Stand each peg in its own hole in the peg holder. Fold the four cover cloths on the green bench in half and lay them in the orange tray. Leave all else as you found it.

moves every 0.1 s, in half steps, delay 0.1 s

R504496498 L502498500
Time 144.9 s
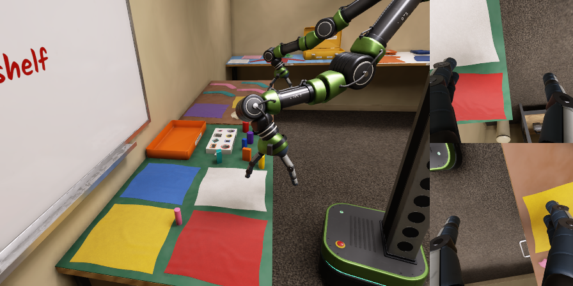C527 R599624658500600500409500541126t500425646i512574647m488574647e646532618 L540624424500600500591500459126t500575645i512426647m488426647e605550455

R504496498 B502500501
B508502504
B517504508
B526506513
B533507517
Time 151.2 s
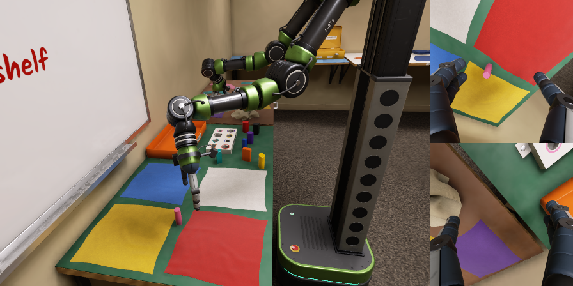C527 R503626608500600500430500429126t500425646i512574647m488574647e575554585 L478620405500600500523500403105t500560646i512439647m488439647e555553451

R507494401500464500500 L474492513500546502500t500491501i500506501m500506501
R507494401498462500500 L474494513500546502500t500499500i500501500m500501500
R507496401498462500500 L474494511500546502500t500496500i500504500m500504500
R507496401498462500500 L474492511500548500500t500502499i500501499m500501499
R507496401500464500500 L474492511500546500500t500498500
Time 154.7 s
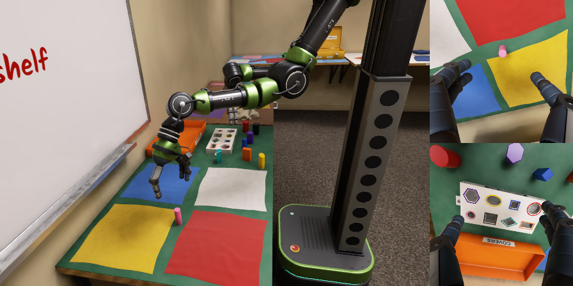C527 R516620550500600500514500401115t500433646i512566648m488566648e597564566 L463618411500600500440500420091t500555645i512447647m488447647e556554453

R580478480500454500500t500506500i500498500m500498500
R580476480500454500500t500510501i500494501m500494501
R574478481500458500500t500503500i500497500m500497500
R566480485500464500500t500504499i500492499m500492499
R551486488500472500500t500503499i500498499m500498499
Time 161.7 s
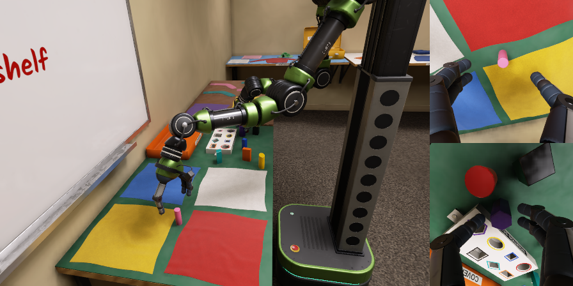C527 R530642567500600500571500430049t500466645i512532647m488532647e626585578 L463633411500600500440500420091t500555645i512447647m488447647e555568453

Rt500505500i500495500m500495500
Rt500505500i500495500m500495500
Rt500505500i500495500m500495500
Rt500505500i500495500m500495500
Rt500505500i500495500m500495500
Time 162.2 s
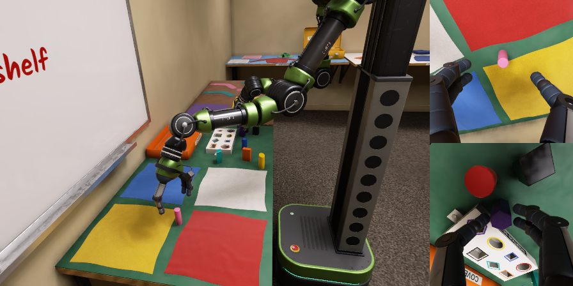C527 R530642567500600500571500430034t500474645i512525647m488525647e626585578 L463633411500600500440500420091t500555645i512447647m488447647e555568453

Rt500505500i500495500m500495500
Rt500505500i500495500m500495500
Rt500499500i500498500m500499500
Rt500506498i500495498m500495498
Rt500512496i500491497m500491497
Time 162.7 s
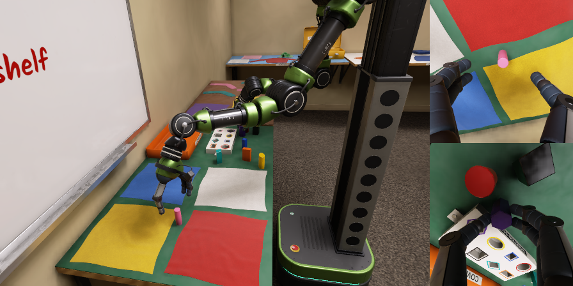C527 R530642567500600500571500430027t500477646i512521647m488521647e626585578 L463633411500600500440500420091t500555645i512447647m488447647e555568453

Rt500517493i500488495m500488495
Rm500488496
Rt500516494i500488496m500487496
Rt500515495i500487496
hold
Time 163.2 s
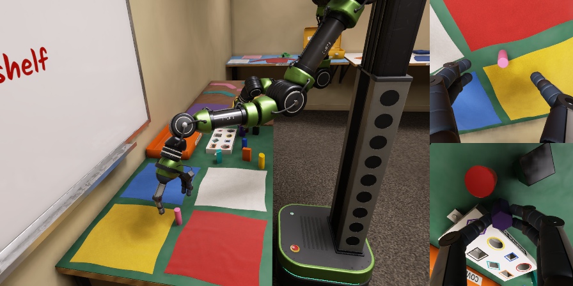C527 R530642567500600500571500430023t500480645i512520646m488520646e626585578 L463633411500600500440500420091t500555645i512447647m488447647e555568453

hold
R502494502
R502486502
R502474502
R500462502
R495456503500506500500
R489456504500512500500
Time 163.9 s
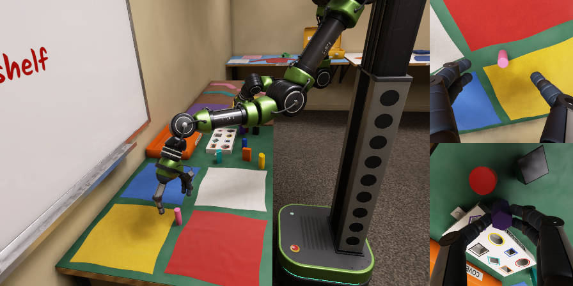C527 R530638567500600500571500430023t500480645i512520646m488520646e626585578 L463633411500600500440500420091t500555645i512447647m488447647e555568453

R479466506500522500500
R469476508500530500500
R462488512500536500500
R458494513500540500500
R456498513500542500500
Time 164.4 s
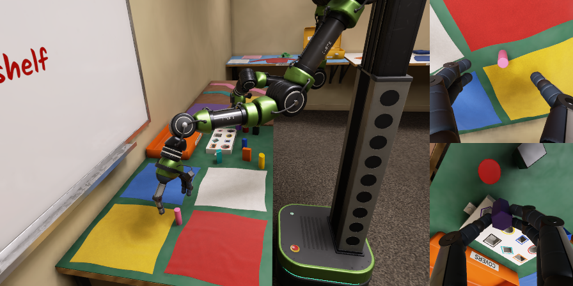C527 R524632568500600500557500418023t500480645i512520646m488520646e619584576 L463633411500600500440500420091t500555645i512447647m488447647e555568453

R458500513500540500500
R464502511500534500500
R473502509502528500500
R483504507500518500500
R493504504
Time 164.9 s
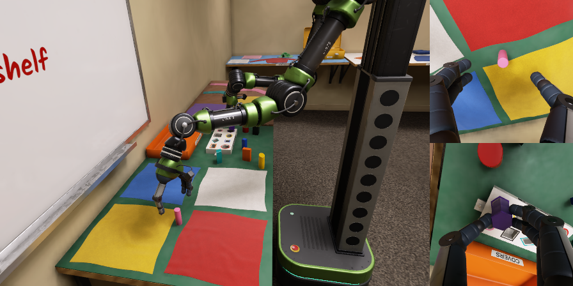C527 R516633570500600500535500406023t500480645i512520646m488520646e607582574 L463633411500600500440500420091t500555645i512447647m488447647e555568453

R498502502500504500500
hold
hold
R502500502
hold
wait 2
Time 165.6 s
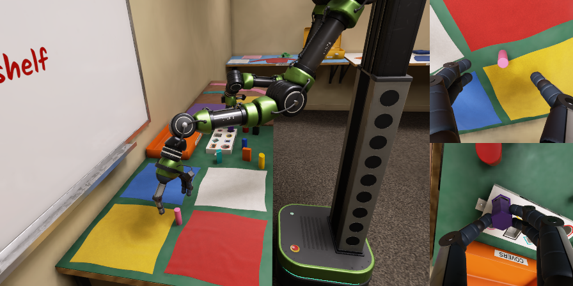C527 R515634571500600500532500405023t500480645i512520646m488520646e605582573 L463633411500600500440500420091t500555645i512447647m488447647e555568453

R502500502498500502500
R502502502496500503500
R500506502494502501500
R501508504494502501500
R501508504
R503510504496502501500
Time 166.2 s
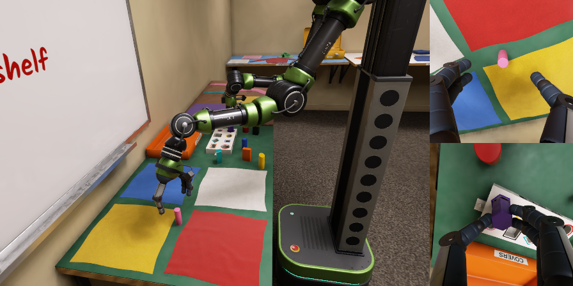C527 R515634571500600498531498405023t500480645i512520646m488520646e606582574 L463633411500600500440500420091t500555645i512447647m488447647e555568453

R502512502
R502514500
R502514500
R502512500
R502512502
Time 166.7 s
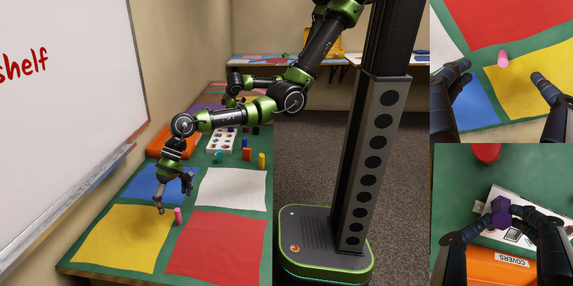C527 R515637571499600496531497405023t500480645i512520646m488520646e606582574 L463633411500600500440500420091t500555645i512447647m488447647e555568453

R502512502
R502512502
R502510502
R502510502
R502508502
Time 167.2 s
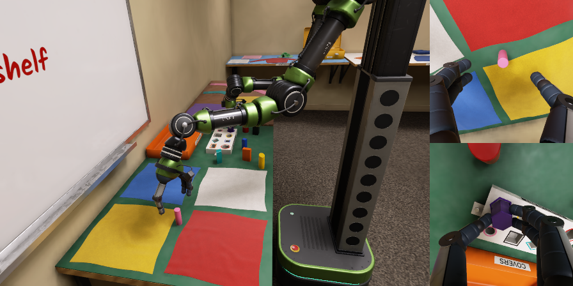C527 R515640571499600496531497405023t500480645i512520646m488520646e606582574 L463633411500600500440500420091t500555645i512447647m488447647e555568453

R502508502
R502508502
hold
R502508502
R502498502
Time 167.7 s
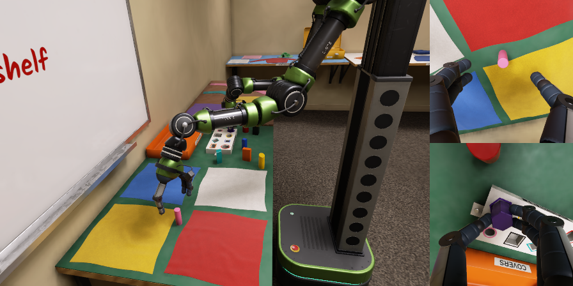C527 R515641571499600496531497405023t500480645i512520646m488520646e606582574 L463633411500600500440500420091t500555645i512447647m488447647e555568453

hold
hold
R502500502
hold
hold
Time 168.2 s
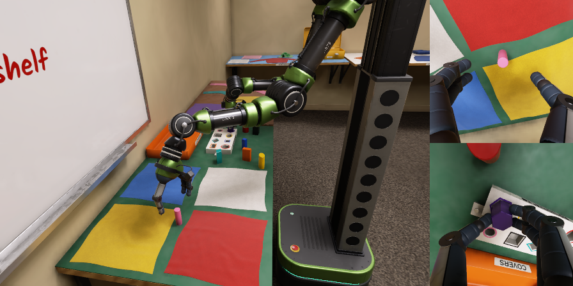C527 R515641571499600496531497405023t500480645i512520646m488520646e606582574 L463633411500600500440500420091t500555645i512447647m488447647e555568453

Rt500508498i500493498m500492498
Rt500501500i500499500m500499500
Rt500499500i500501500m500501500
Rt500498500i500503500m500503500
Rt500497500i500504500m500504500
Rt500493500i500507500m500507500
Rt500493500
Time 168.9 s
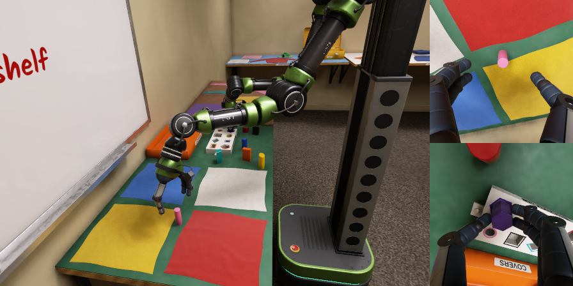C527 R515641571499600496531497405029t500477645i512523647m488523647e606582574 L463633411500600500440500420091t500555645i512447647m488447647e555568453

hold
hold
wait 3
R502494502
R502486502
R502474502
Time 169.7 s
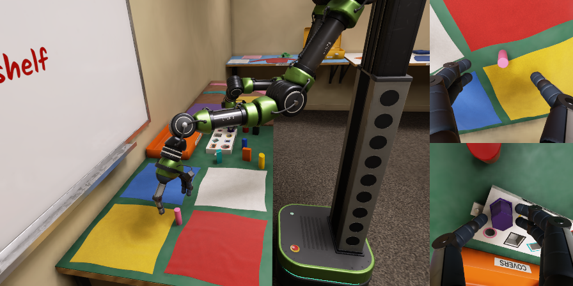C527 R515641571499600496531497405042t500470645i512529647m488529647e606582574 L463633411500600500440500420091t500555645i512447647m488447647e555568453

R504464499
R505456493500498500500
R509454484500494500500
R513460465502486500500
R520472447502480500500
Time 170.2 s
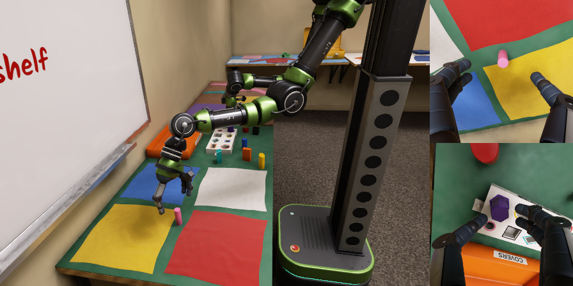C527 R516633569499600496532497405042t500470645i512529647m488529647e606582573 L463633411500600500440500420091t500555645i512447647m488447647e555568453

R527484423502474500500
R533494408502470500500
R537500399502466500500
R536502395502464500500
R536502395502464500500
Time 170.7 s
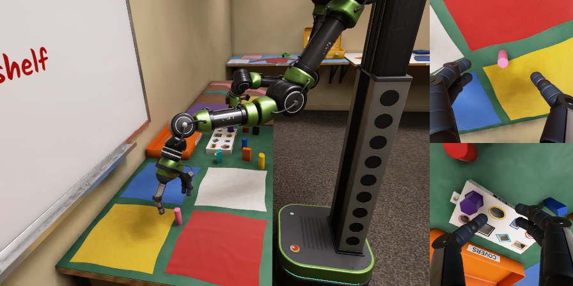C527 R520631554500600498548499412042t500470645i512529647m488529647e609583571 L463633411500600500440500420091t500555645i512447647m488447647e555568453

R537502397502464500500
R534502404500466500500
R532500414500470500500
R524500434500478500500
R518500456500484500500
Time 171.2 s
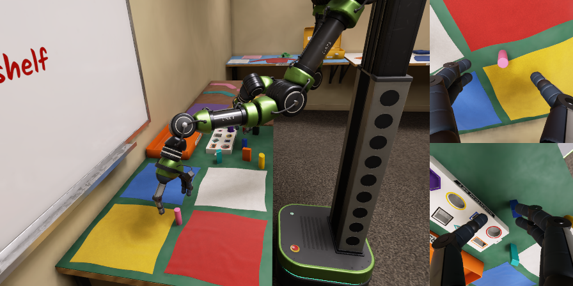C527 R527631534500600500568500427042t500470645i512529647m488529647e611583568 L463633411500600500440500420091t500555645i512447647m488447647e555568453

R510500478
hold
hold
hold
R502504502i500499500m500499500
R502512502498500500500t500503499i500497499m500496499
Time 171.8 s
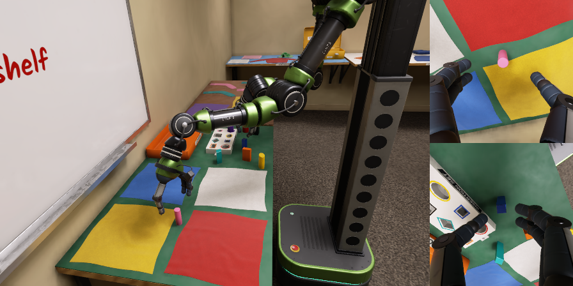C527 R529631528500600501573500432042t500470645i512529647m488529647e611583567 L463633411500600500440500420091t500555645i512447647m488447647e555568453

R502526502t500502501i500498500m500497500
R500538502t500504499i500496499m500496499
R500544502t500501501i500499500m500499500
R500544502
R502534502
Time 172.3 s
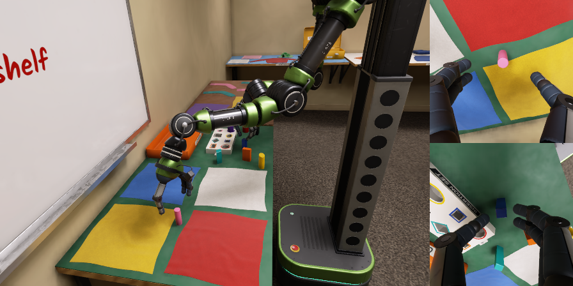C527 R529637528500600500573500432035t500473645i512525646m488525646e612583567 L463633411500600500440500420091t500555645i512447647m488447647e555568453

R502524502m500501500
hold
hold
hold
R502500502
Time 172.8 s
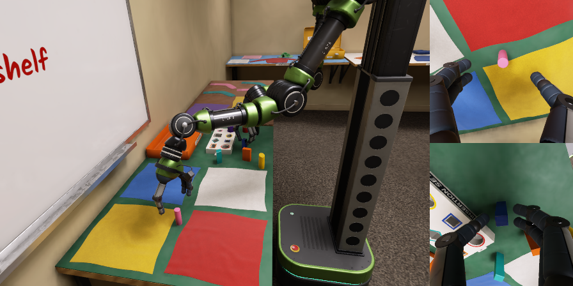C527 R529642528500600500573500432036t500473646i512526646m488526646e612583567 L463633411500600500440500420091t500555645i512447647m488447647e555568453

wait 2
Rt500506500i500496500m500495500
hold
Ri500496500
Rt500506499i500496500m500495500
Rt500506499i500496500m500495500
Rt500505500i500496500
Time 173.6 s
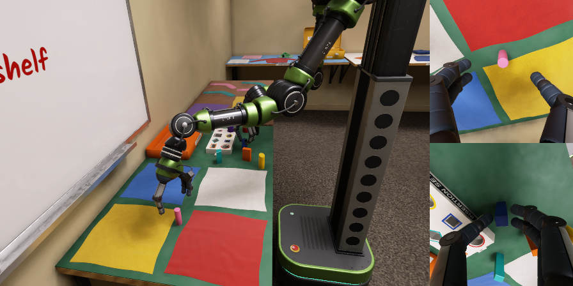C527 R529642528500600500573500432025t500479646i512521646m488521646e612583567 L463633411500600500440500420091t500555645i512447647m488447647e555568453

Rt500504500i500496500m500495500
Rt500504500i500496500m500495500
Rt500502500i500496500
Rt500501500i500501500m500499500
Rt500506498i500497499m500496498
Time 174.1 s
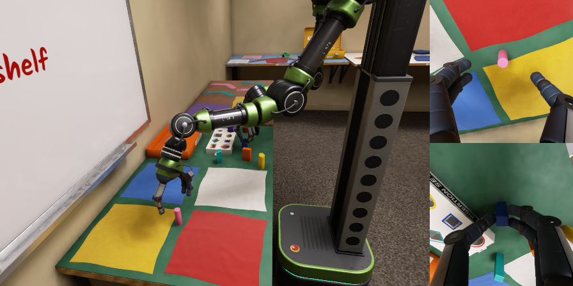C527 R529642528500600500573500432015t500484646i512517646m488516647e612583567 L463633411500600500440500420091t500555645i512447647m488447647e555568453

Rt500512494i500492497m500491496
Rt500516493i500488496m500487495
hold
Rt500510496i500493497m500488496
Rt500507498i500499500m500488496
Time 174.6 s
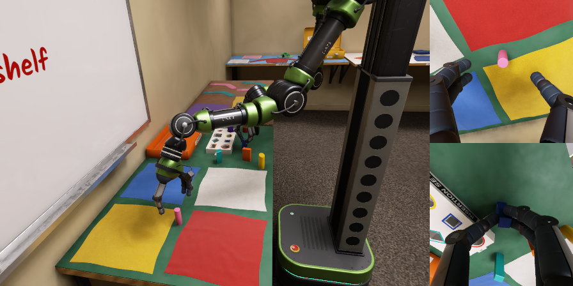C527 R529642528500600500573500432008t500489644i512511645m488516647e612583567 L463633411500600500440500420091t500555645i512447647m488447647e555568453

Ri500501500
hold
Rt500507497
hold
hold
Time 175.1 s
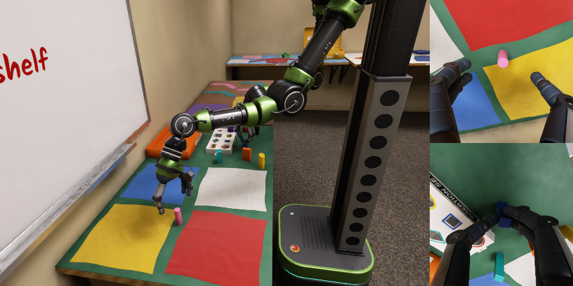C527 R529642528500600500573500432009t500488644i512512645m488516647e612583567 L463633411500600500440500420091t500555645i512447647m488447647e555568453

R502492502
R502484502
R500472502
R498460502498498502500
R493454507500492502500
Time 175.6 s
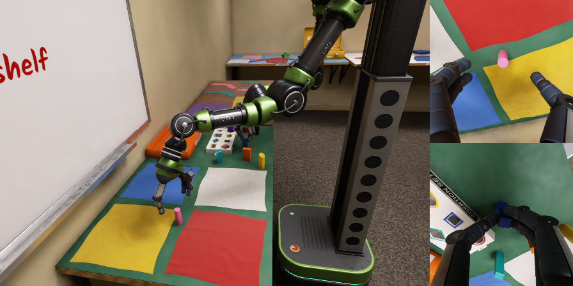C527 R529640528500600500573500432009t500489644i512512645m488516647e612583567 L463633411500600500440500420091t500555645i512447647m488447647e555568453

R487456515500486502500
R472466524500476500500
R459478531500468500500m500487494
R450488536500460500500
R445494542500456502500
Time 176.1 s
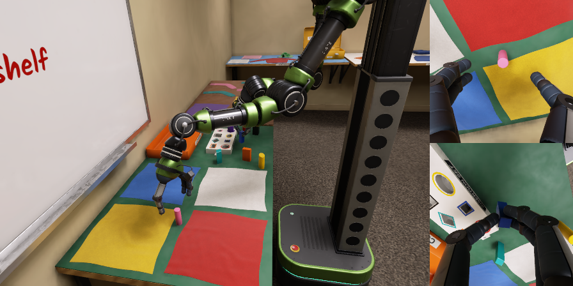C527 R525633531500600500581500441009t500489644i512512645m488516647e611583568 L463633411500600500440500420091t500555645i512447647m488447647e555568453

R445498542500454502500
R445500542500454502500
R452500536500460502500
R460502533500468502500
R474504524500478502500
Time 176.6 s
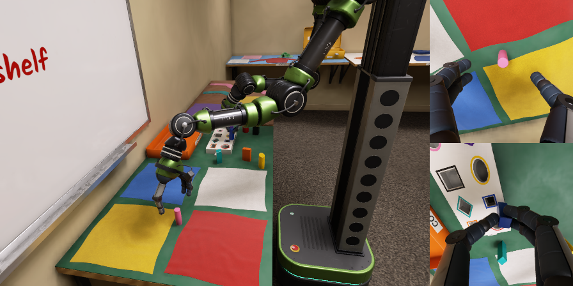C527 R513632539500600500595500469009t500488644i512512645m488516646e609582570 L463633411500600500440500420091t500555645i512447647m488447647e555568453

R487504515500486500500
R495502507
hold
hold
R502500502498500502500
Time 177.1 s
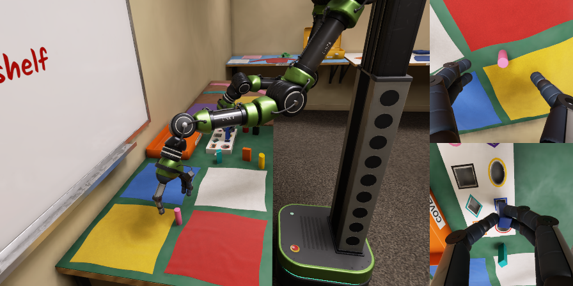C527 R509633541500600500598500479009t500488644i512512645m488516646e607582570 L463633411500600500440500420091t500555645i512447647m488447647e556569453

hold
hold
R502498502500500500500
R502498502500498498500
R500498502500494498500
R500500502497490496500
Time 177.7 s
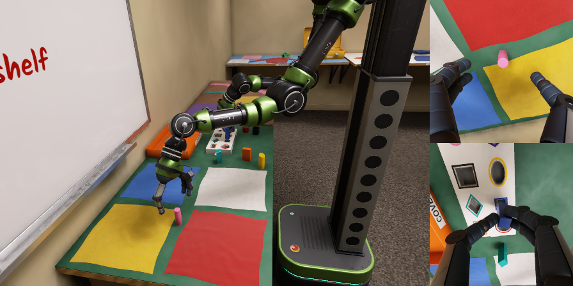C527 R509633541499600500598501480009t500488644i512512645m488516646e607582570 L463633411500600500440500420091t500555645i512447647m488447647e555568453

R498502502497482496500
R496504503497478495500
R496504503496474493500
R496504503496472491500
R496504503496472491500
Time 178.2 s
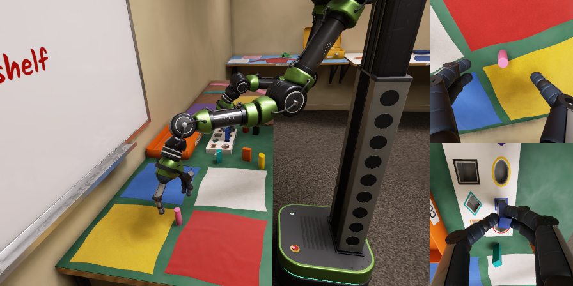C527 R509634542503600498600497492009t500488644i512512645m488516646e606582571 L463633411500600500440500420091t500555645i512447647m488447647e555568453

R496502503496476493500
R498502502497482495500i500501501m500486495
R501500504497488496500
hold
R502498502
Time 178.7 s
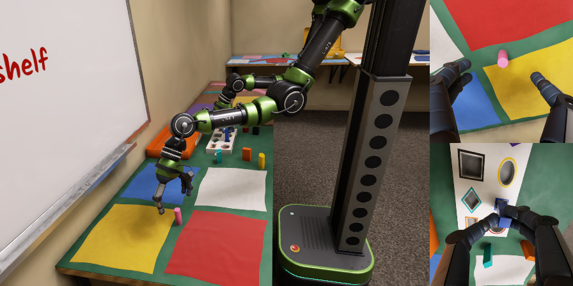C527 R508635542509600497599491508009t500488644i512512645m488516646e603581571 L463633411500600500440500420091t500555645i512447647m488447647e556569453

hold
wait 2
R502500502
R502500502502500500500
R502502502
R502502500
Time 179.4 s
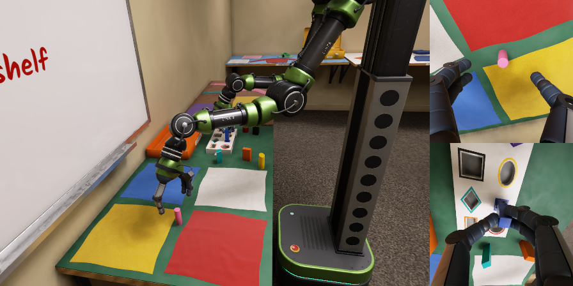C527 R508635542509600497599491509009t500488644i512513645m488516646e603581571 L463633411500600500440500420091t500555645i512447647m488447647e556569453

R502504500
R502506500
R502510502
R502512502
R503514504
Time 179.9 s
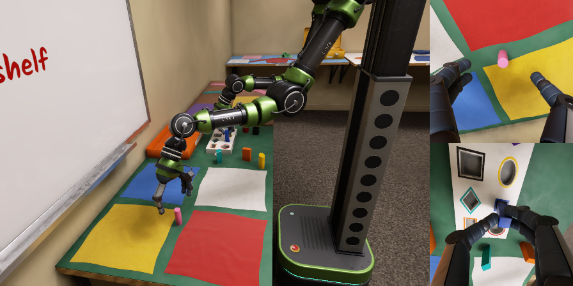C527 R508636542510600498599491509009t500488644i512513645m488516646e603581571 L463633411500600500440500420091t500555645i512447647m488447647e555569453

R500514502
R500514502t500506498i500499500m500486494
R502512502
R502512502
R502510502
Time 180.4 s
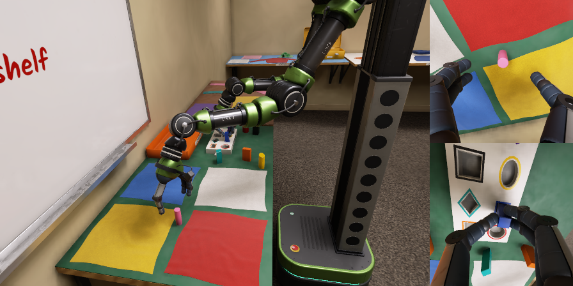C527 R508639542510600498599491509009t500488644i512512645m488516646e603581571 L463633411500600500440500420091t500555645i512447647m488447647e556569453

R502510502
R502508502
R502508502
R502508502
Rt500508496i500499499m500486494
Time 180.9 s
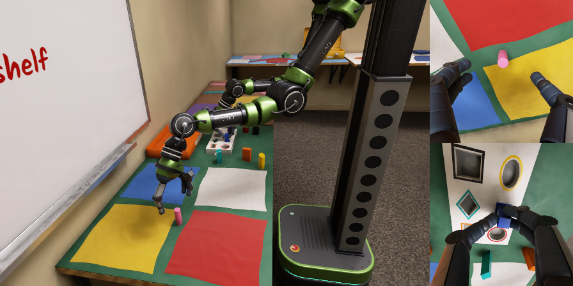C527 R508641542509600498599491509009t500488644i512512645m488515646e603581571 L463633411500600500440500420091t500555645i512447647m488447647e556568453

R502498502t500511496i500497499m500484494
Rt500510496
hold
hold
hold
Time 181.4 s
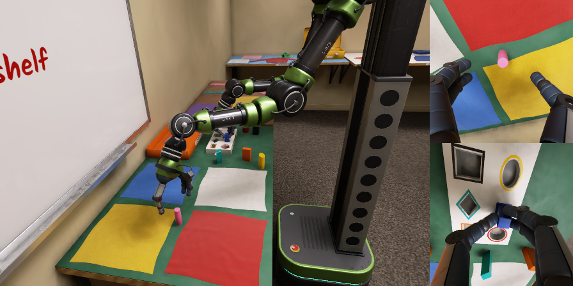C527 R508641542510600498599491509009t500488644i512512645m488516646e603581571 L463633411500600500440500420091t500555645i512447647m488447647e555568453

hold
Rt500506497i500499499m500490496
Rt500501500i500499500m500498500
Rt500499500i500501500m500501500
Rt500498500i500503500m500502500
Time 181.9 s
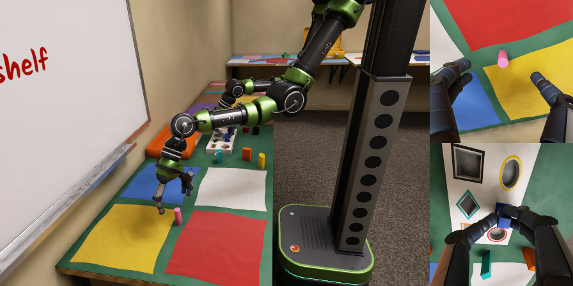C527 R508641542510600498599491509010t500487644i512512645m488516646e603581571 L463633411500600500440500420091t500555645i512447647m488447647e556569453

Rt500496500i500504500m500503500
Rt500492500i500508500m500506499
Rt500489501i500510501m500509500
Rm500505500
Ri500506501
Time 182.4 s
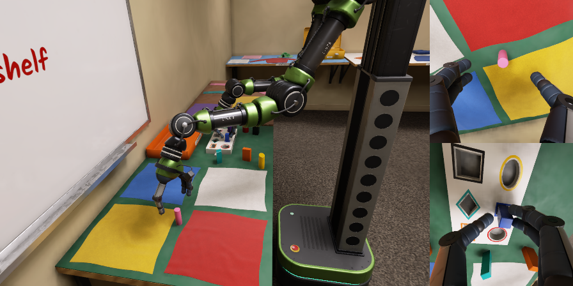C527 R508641542510600498599491509028t500478645i512521646m488524646e603581571 L463633411500600500440500420091t500555645i512447647m488447647e555569453

hold
Rt500499500
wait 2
R502494502
R502486502
R502474502
R503462504500502500500
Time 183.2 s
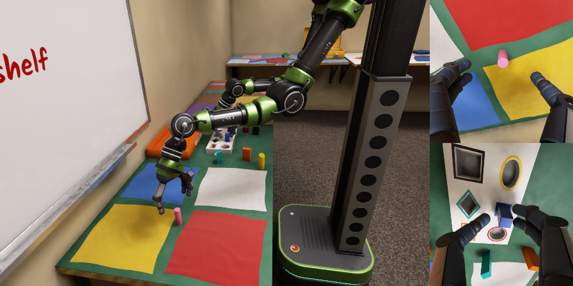C527 R508641542510600498599491509034t500474645i512525646m488525646e603581571 L463633411500600500440500420091t500555645i512447647m488447647e556569453

R505454505500504500500
R508452509500510500500t500499500i500501500m500501500
R513460516500518500500
R519470523500526502500t500498500i500502500m500502500
R524482530502536502500
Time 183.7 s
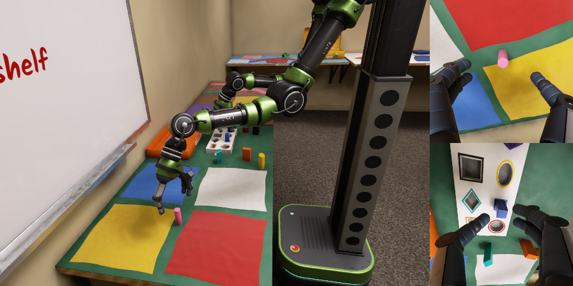C527 R508632543509600497600491504035t500474645i512525646m488525646e603581571 L463633411500600500440500420091t500555645i512447647m488447647e556569453

R527492535502542502500t500498500i500502500m500502500
R530498537502546502500
R530500539502548502500t500498500i500502500m500502500
R532500538503548504500
R531500541503550504500t500498500i500502500m500502500
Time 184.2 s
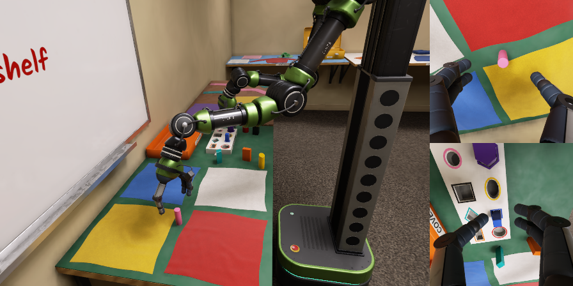C527 R513630549507600496597492475040t500471645i512528647m488528646e609583573 L463633411500600500440500420091t500555645i512447647m488447647e555568453

R533500540503548504500
R531500541502548502500t500498500i500502500m500502500
R532500538502548502500
R530500539502548502500t500498500i500502500m500502500
R530500539504550501500
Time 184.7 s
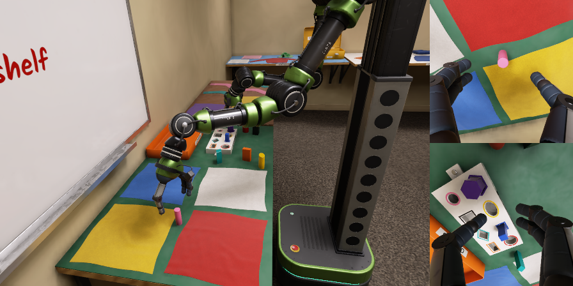C527 R519631557503600495582495444044t500469645i512530647m488530646e615584575 L463633411500600500440500420091t500555645i512447647m488447647e555568453

R531500541504548501500t500498500i500502500m500502500
R531500541504548499500t500499500
R530500539502548500500t500498500i500502500m500502500
R530500539502548500500
R532500538504550501500t500498500i500502500m500502500
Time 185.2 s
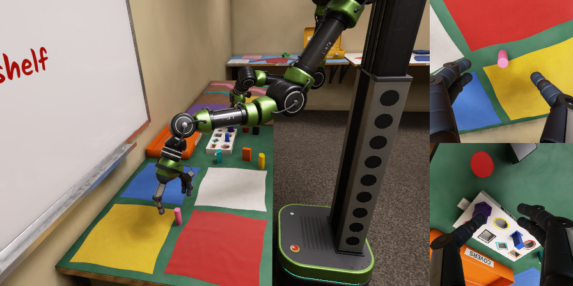C527 R525631565501600497558497419049t500467645i512532647m488532646e618584576 L463633411500600500440500420091t500555645i512447647m488447647e555568453

R532500538504548499500
R532500538504548499500t500498500i500502500m500502500
R530500539504548499500
R530500539504548499500t500498500i500502500m500502500
R528500537502544500500
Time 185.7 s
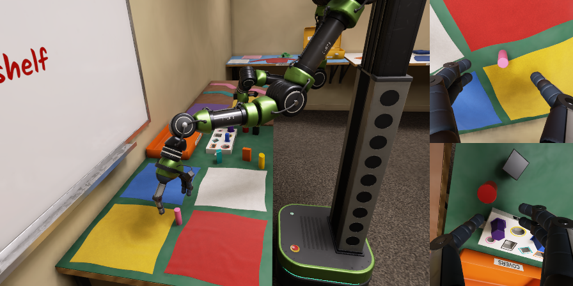C527 R531631573500600499527499404053t500464645i512534647m488534646e620584577 L463633411500600500440500420091t500555645i512447647m488447647e555568453

R525500534502540500500
R519500525502530500500
R514500518502522500500
hold
R505498505
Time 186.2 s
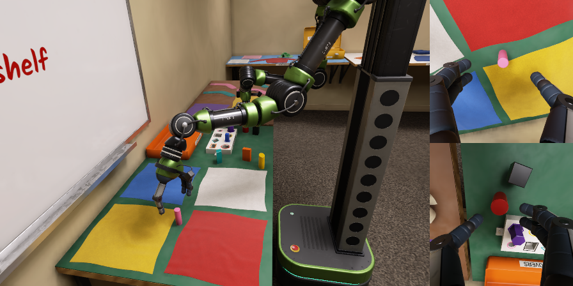C527 R536631579500600500500500400055t500463645i512535646m488535646e620585577 L463633411500600500440500420091t500555645i512447647m488447647e555568453

hold
hold
hold
R502504502
R502510502t500501500i500499500
R503522504500502500500t500504500i500497500m500497501
